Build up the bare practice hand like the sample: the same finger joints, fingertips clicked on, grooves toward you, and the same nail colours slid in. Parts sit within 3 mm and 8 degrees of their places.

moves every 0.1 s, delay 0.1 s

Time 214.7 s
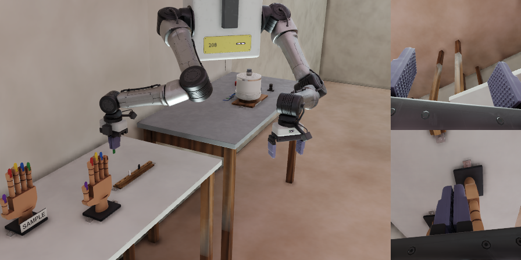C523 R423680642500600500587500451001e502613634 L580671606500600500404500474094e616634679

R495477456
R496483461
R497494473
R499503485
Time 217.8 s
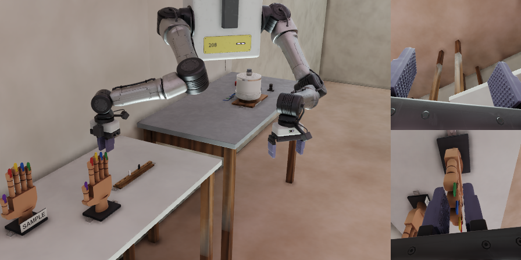C523 R421672623499600499591500458030e500606631 L580671606500600500404500474094e616634679

R509481476500475500540
R511487472500471500540
R511491473500470500540
R510495474500470500537
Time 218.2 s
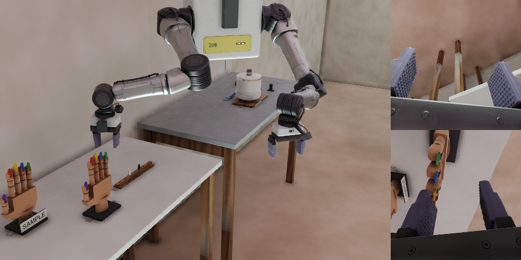C523 R424666613500600500600500495066e503604631 L580671606500600500404500474094e616634679

R510496474500470500500
R510496474500470500500
R511497473500470500500
R511497472500470500500
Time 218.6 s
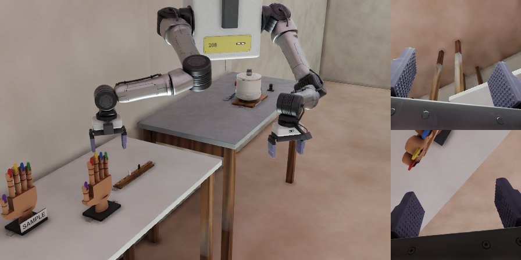C523 R428664601500600500593500538094e503605631 L580671606500600500404500474094e616634679

R511498472500470500500
R511499472500473500500
R510501473500478500500
R508503479500487500500
